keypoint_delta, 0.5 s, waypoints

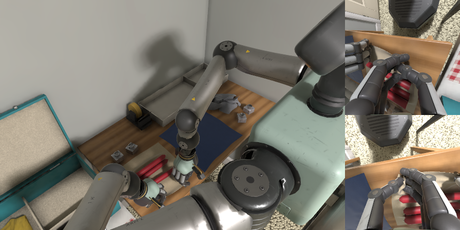R 29 864 539, -3 100 -3, -77 -4 -63, 0, tips 0 -6 142, 23 4 145, 0 11 147, -23 5 145. L -78 854 452, 31 91 29, -65 42 -63, 0, tips 0 -6 139, 23 5 141, 0 -17 149, -23 6 141. Base. Camera 886, -2 69 72, 100 3 0

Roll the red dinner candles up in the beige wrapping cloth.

R494479513497500496499499494t500505498i500500500m500493497r500500500 L499486502496504495496505495t500487491i500499500m500524491r500500500 B500500500
